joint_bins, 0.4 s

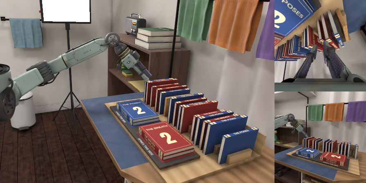R joints -68 85 64 84 -91 -72 23, 872 213 178, 63 -29 -72, 54 83 14, 19. Torso joints 602. Base. Camera 339 -748 526, 42 83 -36, 90 -43 5

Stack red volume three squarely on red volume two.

155 147 137 92 148 123 71 40 128 128 128 128
